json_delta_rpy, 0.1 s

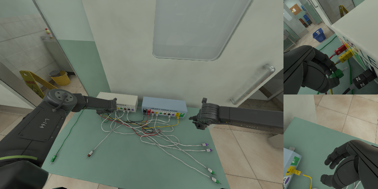R 433 -310 172, 48 35 -80, -22 -84 -50, 19, tips 13 23 104, 20 55 106, 5 55 105, -8 34 55, -18 33 50. L 577 316 45, 18 13 -98, -16 -98 -16, 8, tips 12 -28 104, 20 -49 105, 5 -49 105, -8 -36 47, -18 -35 43. Base. Camera 135 0 695, 70 0 -71, 1 -100 0

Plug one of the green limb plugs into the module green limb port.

{"left": {"position": {"x": 5.6, "y": -0.5, "z": 0.0}, "grip": 0.00}}
